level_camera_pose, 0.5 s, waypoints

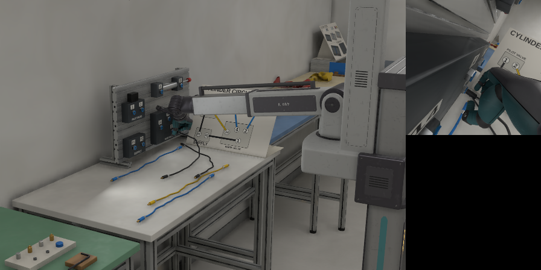R -114 733 2644, -17 95 24, 38 -16 91, 11, tips 18 26 104, 17 69 105, 6 35 84, -9 31 76, -18 31 68. Base. Camera 809, 0 27 96, 100 0 0
R472683911483595524538484591011t500500500i500500500m500500500r500500500l500500500 B500500500

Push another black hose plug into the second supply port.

R473678907482595524535484592011m500501502r500500501l500501503
